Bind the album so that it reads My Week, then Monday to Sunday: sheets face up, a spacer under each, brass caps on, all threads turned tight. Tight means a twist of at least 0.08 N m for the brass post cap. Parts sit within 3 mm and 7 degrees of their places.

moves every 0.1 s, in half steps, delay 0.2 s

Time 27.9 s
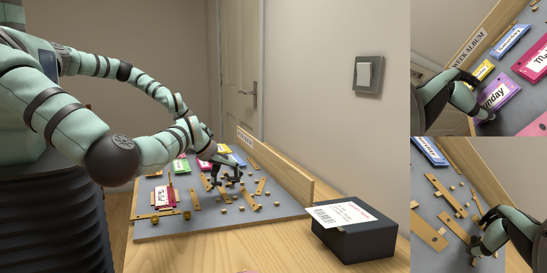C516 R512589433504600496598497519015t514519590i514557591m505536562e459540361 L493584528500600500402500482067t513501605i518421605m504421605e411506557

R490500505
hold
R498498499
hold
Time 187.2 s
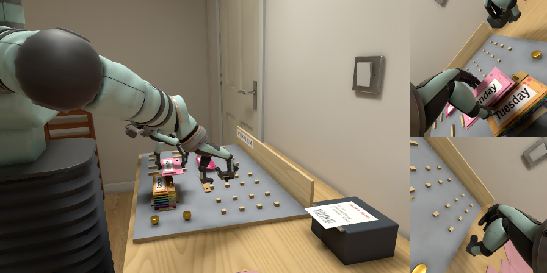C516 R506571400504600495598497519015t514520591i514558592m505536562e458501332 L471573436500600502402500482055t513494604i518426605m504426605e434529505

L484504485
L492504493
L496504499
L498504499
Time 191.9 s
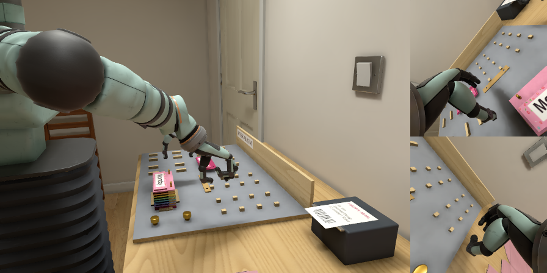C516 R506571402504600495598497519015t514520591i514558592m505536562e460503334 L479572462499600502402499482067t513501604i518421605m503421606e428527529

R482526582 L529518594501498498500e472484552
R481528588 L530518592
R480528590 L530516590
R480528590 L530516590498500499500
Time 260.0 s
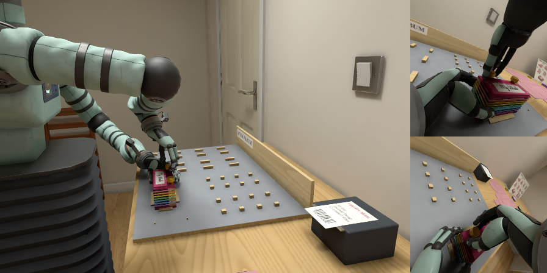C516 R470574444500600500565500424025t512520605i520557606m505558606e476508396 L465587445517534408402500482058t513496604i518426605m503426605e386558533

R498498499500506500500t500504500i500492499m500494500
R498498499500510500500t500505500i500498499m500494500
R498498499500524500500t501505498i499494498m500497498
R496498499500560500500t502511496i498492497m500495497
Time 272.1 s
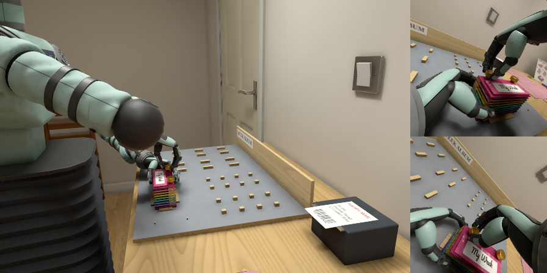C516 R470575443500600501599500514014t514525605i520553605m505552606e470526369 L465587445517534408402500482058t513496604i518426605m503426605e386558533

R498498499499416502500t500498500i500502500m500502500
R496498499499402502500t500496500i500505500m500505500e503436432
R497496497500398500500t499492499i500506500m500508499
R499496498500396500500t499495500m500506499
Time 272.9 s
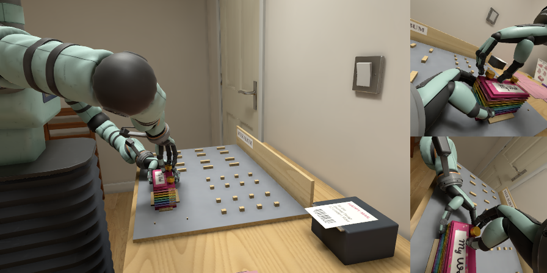C516 R470575443501600499521501598030t513518605i520560606m505561605e472500354 L465587445517534408402500482058t513496604i518426605m503426605e386558534

R502496501500444500500
R506496502501446498500e504506514
R500496500500444500500
R497496497499438502500
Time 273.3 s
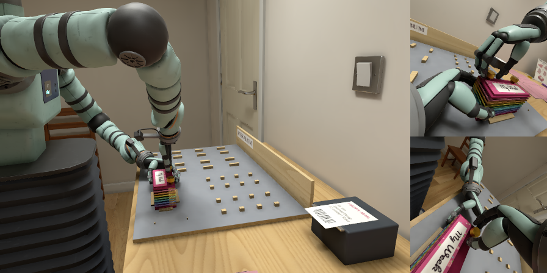C516 R470575443501600500477500597030t513518605i520560606m505560605e476491361 L465587445517534408402500482058t513496604i518426605m503426605e386558534

R496496499500422500500
R496498501500408500500
R497498503500402500500
R497496503500400500500e512512582
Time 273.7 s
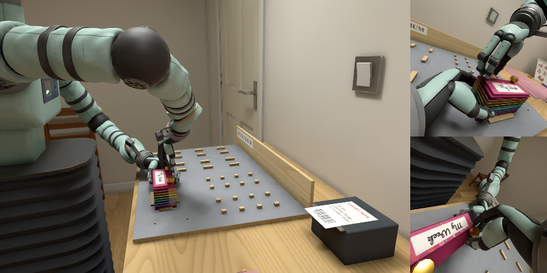C516 R470575443500600500430500571030t513518605i520560606m505560605e476501366 L465587445517534408402500482058t513496604i518426605m503426605e386558534

R498496501498400499500
R498498499499398498500
R498498499499398498500
R498498499499400498500e497490582
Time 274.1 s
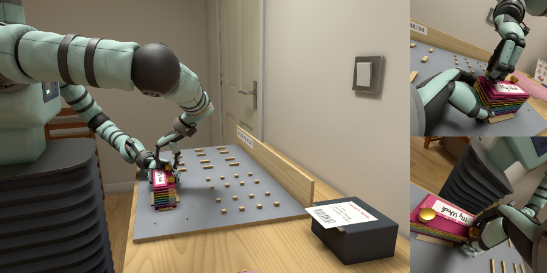C516 R470575443499600501400499492030t513518605i520560606m505560605e478503383 L465587445517534408402500482058t513496604i518426605m503426605e386558533

R499498498499400498500
R499496498499400498500
R498496499499400496500
R499498498499398496500e493494538
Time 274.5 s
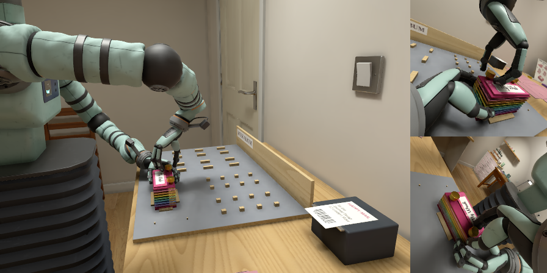C516 R470575444499600501434500425030t513518605i520560606m505560605e477502397 L465587445517534408402500482058t513496604i518426605m503426605e386558534

R499498498499400498500
R498498499499408498500
R498498499499444498500
R499498498500482500500
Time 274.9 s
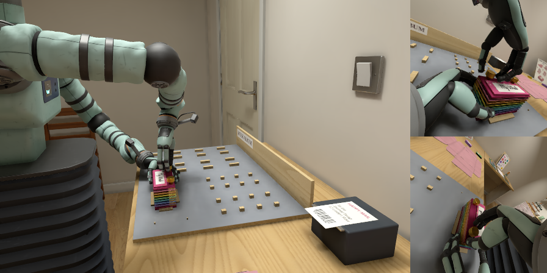C516 R470575444500600500496500400030t513518605i520560606m505560605e476502402 L465587445517534408402500482058t513496604i518426605m503426605e386558534

hold
hold
Rt500503500i500496500m500497500
R498496499501504498500t500505500i500494500m500495500
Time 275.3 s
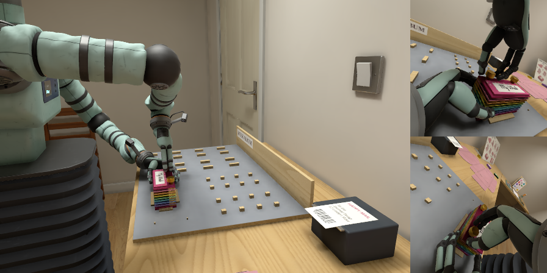C516 R470575443500600500513500401030t513518605i520560606m505560605e476502402 L465587445517534408402500482058t513496604i518426605m503426605e386558534

Rt500505500i500494500m500495500
R499498498500504500500t500505500i500494500m500495500
R499498498500510500500t500505500i500494500m500495500
R498498499500520500500t500504500i500499500m500495500
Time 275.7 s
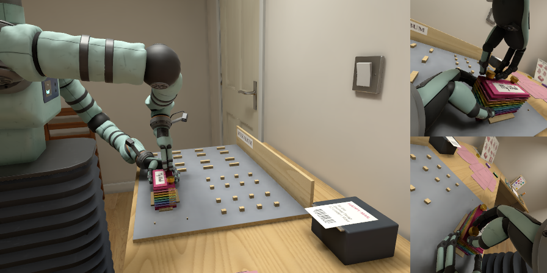C516 R470575444500600500511500401020t513523605i520555606m505556605e476502402 L465587445517534408402500482057t513496604i518426605m503426605e386558534

R498498499500552500500t500500499m500495500
R499498498500586500500t501506498i499494498m500498498
R501498498500600500500t501512496i499491497m500496497
R501496498502604501500t503518495i498489497m500495497
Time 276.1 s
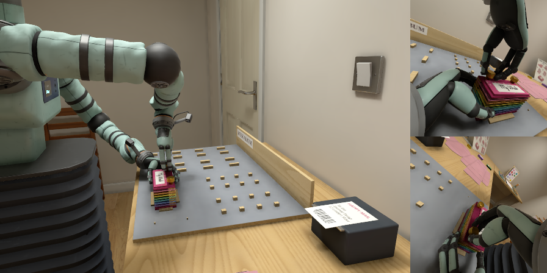C516 R470575443500600500480500402016t512524605i520554606m505552606e476501402 L465587445517534408402500482057t513496604i518426605m503426605e386558534

R499496498502604501500
R499496498500604500500
R499496498500602500500
R497498497502602501500i498489496e505502426
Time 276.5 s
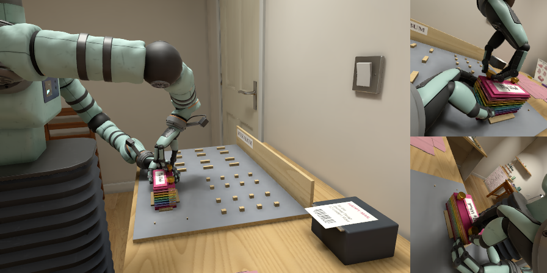C516 R470575444500600500416500445013t511526604i520552606m505550604e478501393 L465587445517534408402499482057t513496604i518426605m503426605e386558534

R497498497502604501500
R497496497502604501500
R497496497502604501500e492490419
R497498497500604500500
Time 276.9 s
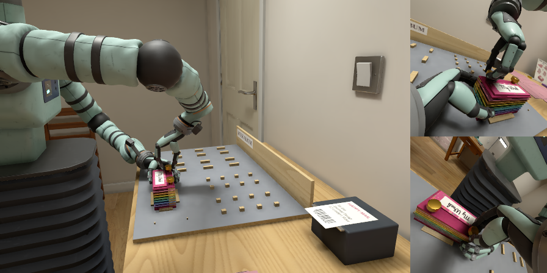C516 R470575443500600500402501521012t511526604i520552606m505550604e478501375 L465587445517534408402500482057t513496604i518426605m503426605e386558534

R497498497500604500500t505516495
R496498499502598499500e493452460
R496498499502576499500 Lt500499501
R494498500502554501500
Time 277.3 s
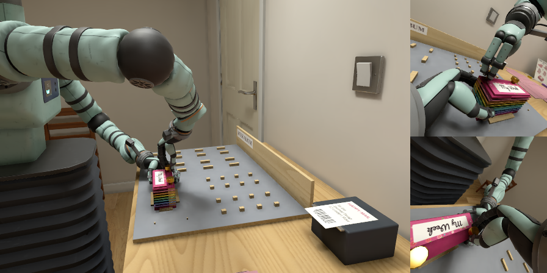C516 R471575443501600499447501585012t511526604i520552606m505550604e476493362 L465587445517534408402500482057t513496604i518426605m503426605e386558534

R494498500502542501500t506516494e502454521
R492498500500538500500
R487498501499542502500e489556451 Lt500500499
R490500499500566500500e477608427 Lt500499499
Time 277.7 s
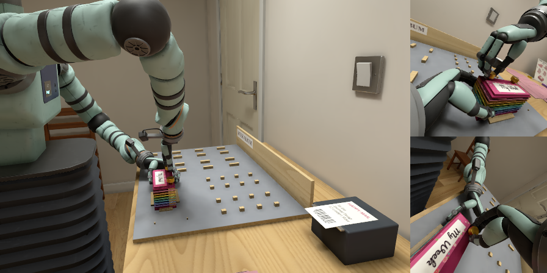C516 R471575443500600500485500599013t511526604i520552606m505550604e476485364 L465587445517534408402500482058t513496605i518426605m503426605e386558533

R497500497501592498500
R498500499501604498500
R496500501501606498500 Lt500498500
R495498503501606496500
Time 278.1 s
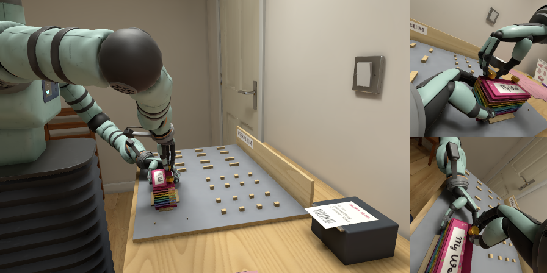C516 R470575443499600499541502591012t512526604i520552606m505550604e472506354 L465587445517534408402499482058t513497604i518426605m503426605e386558534

R495498503501596496500
R495496503501558496500e500538544
R495496503501520498500t506516495
Lt500498501
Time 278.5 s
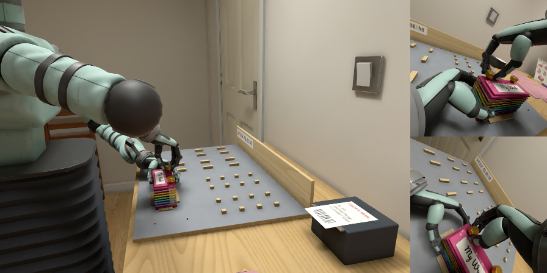C516 R470575443500600500591500541013t512526604i520552606m505551604e471520363 L465587445517534408402500482058t513496604i518426605m503426605e386558534

hold
hold
Rt505512497i498491498m499497499 Lt500499500i500503500m500503500
R495496503500496500500t502504499i499497499m500499500 Lt500501500i500505500m500505500
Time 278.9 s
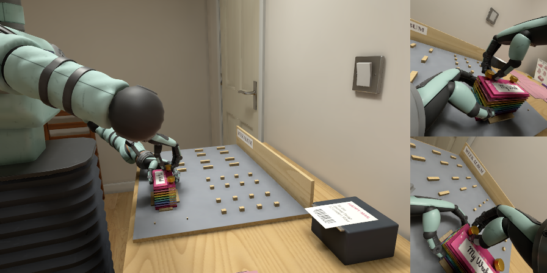C516 R470575443500600500593500537013t512526604i520552606m505551604e471520364 L465587445517534408402500482057t513496605i518426605m503426605e386558533

R495496503500494500500t500499500i500501500m500501500 Lt500502500i500505500m500505500
R496496501t500499500 Li500499500m500505500
R496490501t501498500i500502500m500502500 Lt500496500i500502500m500501500
R495484503500498500500t501498500i500502500m500502500 Lt500489500i500506500m500502500
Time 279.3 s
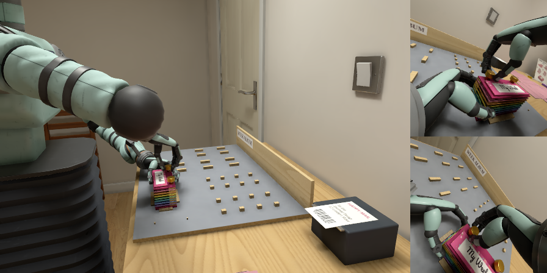C516 R470575443500600500592500539016t511525604i520554606m505552605e471519363 L465587445517534408402500482056t513498605i518429605m503430605e386558533

R498478501t501494500i500506500m500506500 Lt501483499i499511499m500504499
R498474499t501489500i500511499m500513499 Lt501484499i499511499m500506499
R498482499t501491500i500509499m500512500 Lt501484499i499512499m500508499
Rm500507500
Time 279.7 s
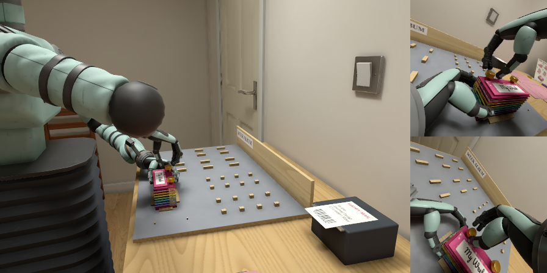C516 R470571443499600500592500540028t512519604i520560606m505559605e472517363 L465587445517534408402500482052t513494605i518430605m503430605e386558533

hold
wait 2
Rt500497501i499503501m500496499
Rt500490501i497511501m499486491
Rt500482501i496516501m499475476
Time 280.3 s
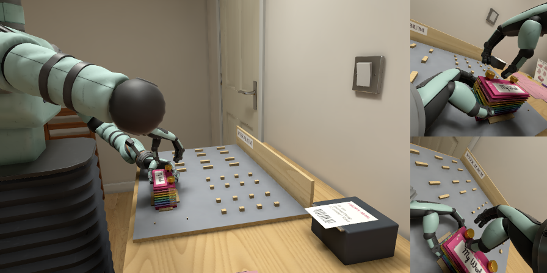C516 R470571443500600500592500540040t513513604i520566605m505566605e472517363 L465587445517534408402500482051t513494605i518430605m503430605e386558533

Rt500480498i495518498m500476464
Ri495513497m501487470
Rt500493498m501495482
Rm500499493
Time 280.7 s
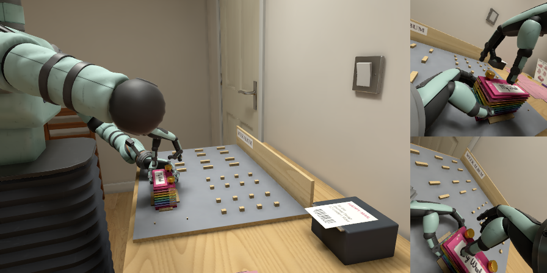C516 R470571443500600500592500540055t513494605i516584605m504539575e472517363 L465587445517534408402500482051t513494605i518430605m503430605e386558533

Rm500499497
hold
hold
hold
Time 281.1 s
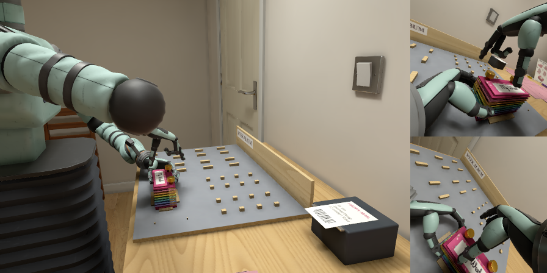C516 R470571443500600500592500540060t513490603i513589604m505536563e472517363 L465587445517534408402500482051t513494605i518430605m503430605e386558533

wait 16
R498500499501506498500t500507501i500492502
R498504499501510498500t500512501i500486502
R498508501500512500500t500515501i500484501
R498508501500514500500t500512500i500488500
R498506499500514500500t500512500i500489500
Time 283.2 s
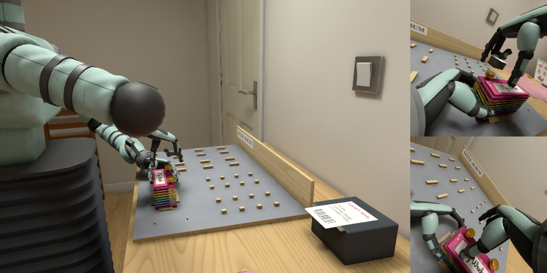C516 R470572443500600500594500534043t513501605i513576606m505536563e471519364 L465587445517534408402500482051t513494605i518430605m503430605e386558533

R498506499500512500500t500513500i500488500
R498508499t500512500i500489500
R498506499t500504500i500497500m500500499
R498502499t500498500i500498500
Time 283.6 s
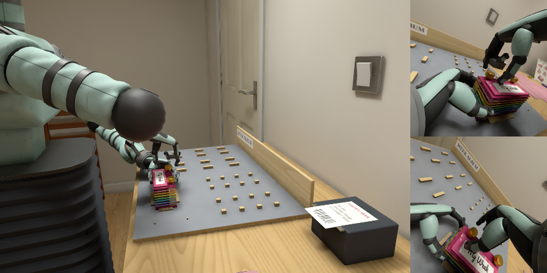C516 R470574443500600500596500526021t513515605i513562605m505536563e471522366 L465587445517534408402500482051t513494605i518430605m503430605e386558533

Rt500502500i500498500
Rt500503499i500495499 Lt500484499
Rt501511498i501489498m500500498
Rt500504500i500497500m500500501
